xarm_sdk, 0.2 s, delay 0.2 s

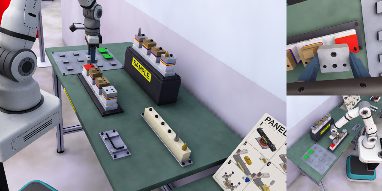R 480 3 135, -1 -1 -100, 67 75 -1, 56. Base. Camera -458 -724 691, 77 35 -53, 48 -87 13
arm.set_servo_cartesian([479.8, 2.7, 135.4, -179.4, -0.2, 138.2])
arm.set_gripper_position(431)
base.move(0.0, 0.0, 0.0)

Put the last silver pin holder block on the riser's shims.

arm.set_servo_cartesian([501.2, 27.6, 115.2, -179.8, -0.2, 146.6])
arm.set_gripper_position(354)
base.move(-0.1, 0.0, 0.0)
